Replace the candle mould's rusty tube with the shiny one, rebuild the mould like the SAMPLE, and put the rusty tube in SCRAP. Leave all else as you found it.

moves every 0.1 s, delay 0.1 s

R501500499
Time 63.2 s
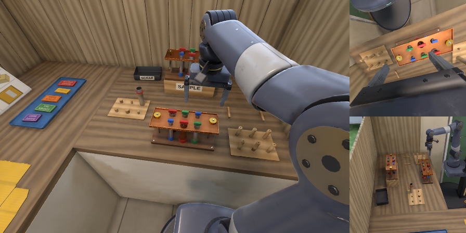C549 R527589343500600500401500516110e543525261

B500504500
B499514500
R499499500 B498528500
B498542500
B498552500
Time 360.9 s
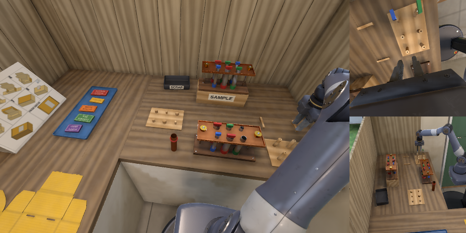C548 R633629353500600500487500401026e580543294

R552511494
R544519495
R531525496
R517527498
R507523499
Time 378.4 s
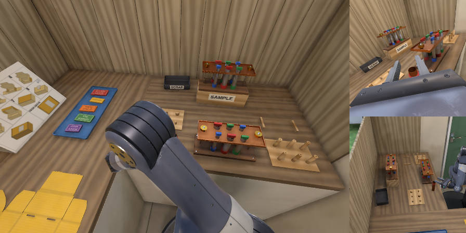C548 R494631347579508561561501421042e485554289

hold
hold
hold
R502499500
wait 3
R509503505
R517507511
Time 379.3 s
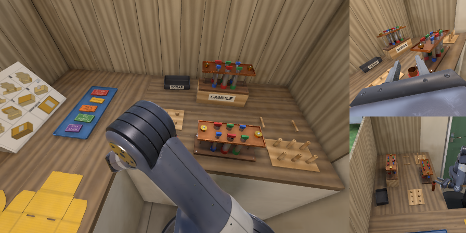C548 R494631347579509561561501421042e485554289

R517514510
R510520506
R505522503
R502518501
R501515499
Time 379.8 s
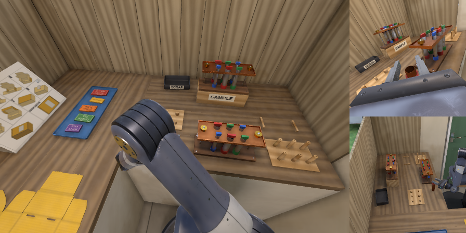C548 R500639351579509561561500421042e484559294

R501513499
R501508500
hold
hold
R501499499
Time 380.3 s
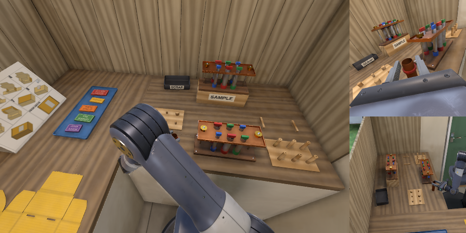C548 R500645351579509561561501421042e482563296

R501499499500500500478
hold
hold
hold
hold
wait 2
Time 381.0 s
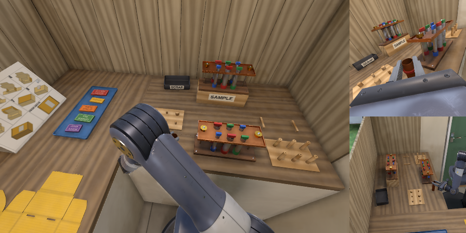C548 R500645351579509561561501421029e482563296

hold
R501498500
R501490500
R501481499
R501472499
R500467499
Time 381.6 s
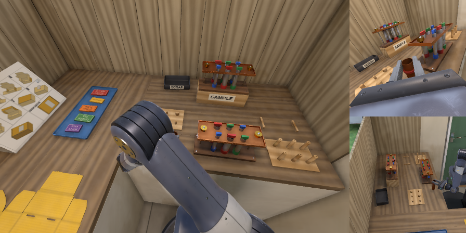C548 R500640351579509561561500421028e483560295

R500471500
R501480500
R501489500500500499500
hold
hold
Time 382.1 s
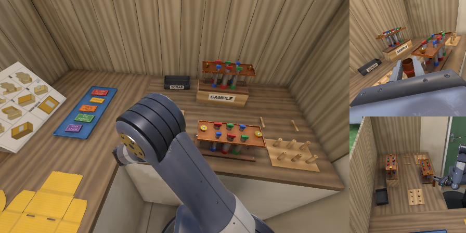C548 R500629351579509561561500421028e489551291

hold
B500504500
B501515500
B503530500
B504544500
R499500500 B504553499
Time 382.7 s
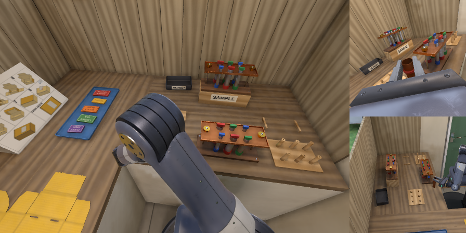C548 R498631351580509560560500420028e484554292

B504554499
B504551500
B504544500
B503530500
B501515500
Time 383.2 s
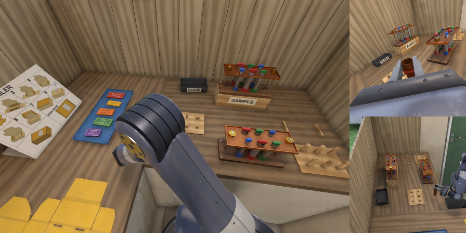C548 R504633354580508560560500420028e491555294

hold
hold
hold
hold
R505499512500497500500
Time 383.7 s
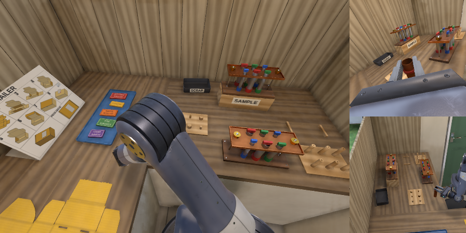C548 R503629354578509562562500421028e493552294

R511499526500494500500
R516499539500491500500
R517500547500489500500
R519500551500488500500
R519499552500487500500
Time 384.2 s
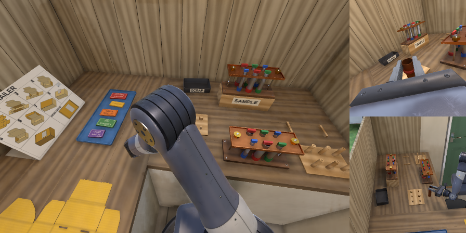C548 R507632368570509570571500429028e497554298

R519499553500486500500
R519499552500487500500
R518499551500487500500
R519499552500487501500
R519499551500487501500
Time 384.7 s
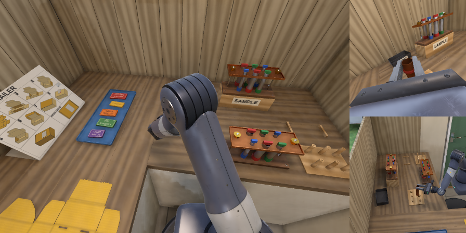C548 R516632396553508585585499447028e509555309

R518499550500487500500
R518499551500487500500
R518499550500487500500
R519499551500487500500
R519499551501487500500
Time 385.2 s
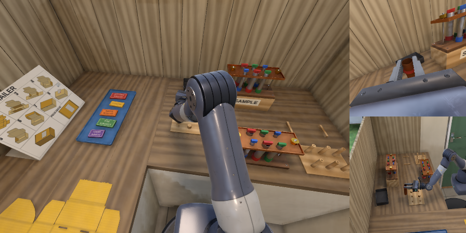C548 R525632424532509594595500468028e523560320

R519499549501489500500
R519499549500491500500
R520499549
R521500549500498501500
R521500549
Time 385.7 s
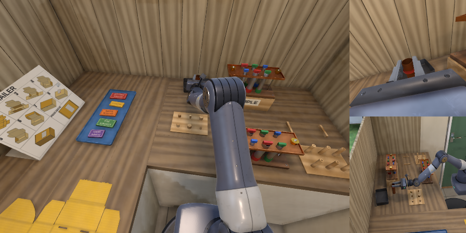C548 R537629455516509598599499484028e536568334

R521499548
R518499542
R515500535
R511499526
R508499517
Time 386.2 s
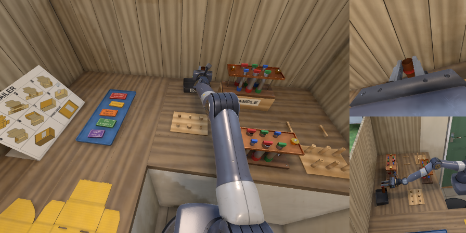C548 R546630479515509598599500485028e542590344

R504498508
hold
hold
R500499499
R500499499
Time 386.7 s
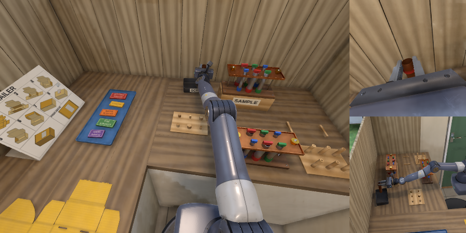C548 R548630484515509599599500485028e543598346

hold
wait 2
R500498498
hold
hold
R501499498
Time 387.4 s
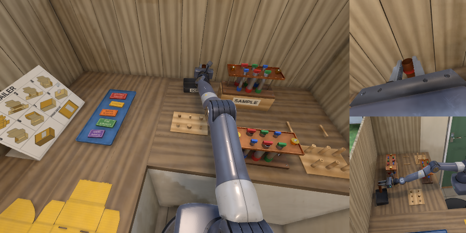C548 R548630484515509599599500485028e543598346

hold
hold
R501508498
R501517498
R501522499
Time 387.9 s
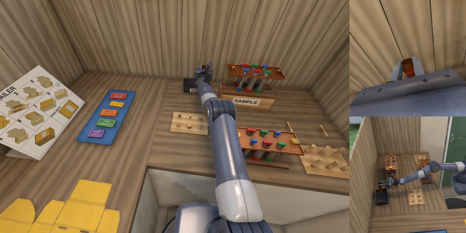C548 R548632484515509598599500485028e543599346

R502521499
R501519498
R501514498
R500509499
R501507499
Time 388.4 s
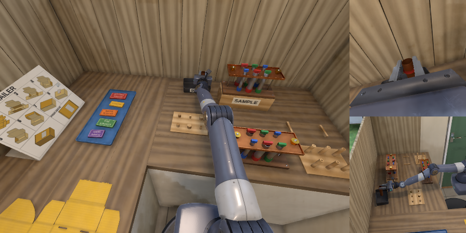C548 R548642484515509599599500485028e543606347

hold
R501500498
hold
hold
R501499499500500499516
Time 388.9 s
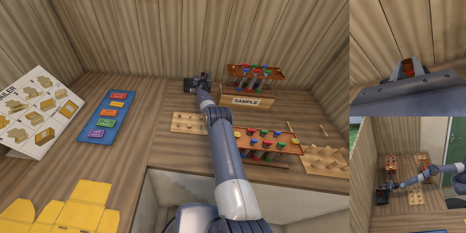C548 R548644484515508599599500485028e543608347

hold
R500499499500500500500
hold
R500499497
R500497488
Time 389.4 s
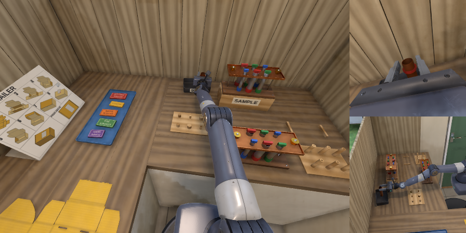C548 R548644484515508599599500485044e543609347

R498494478
R495488468
R494483460
R494478458
R494477459
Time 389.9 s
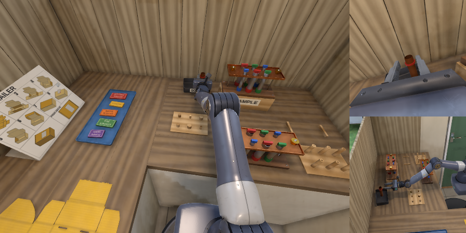C548 R546639469515508599599500485044e542588343

R495479464
R496482470
R497487477
R498491485
R500495492
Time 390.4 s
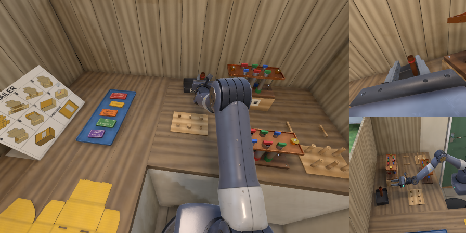C548 R544630453515508599599500485044e541568334

hold
hold
hold
hold
hold
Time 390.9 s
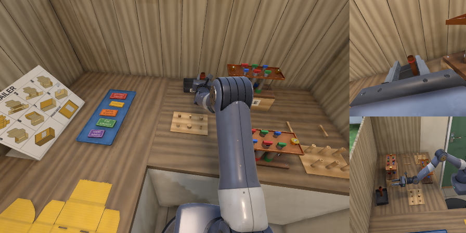C548 R544629452515508599599500485044e540566333

hold
hold
hold
hold
hold
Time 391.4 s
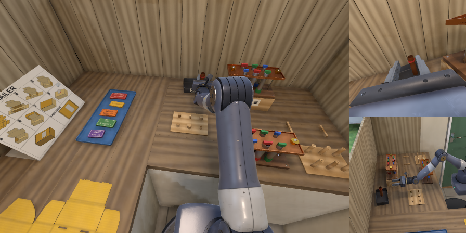C548 R544629452515508599599500485044e540566333

done
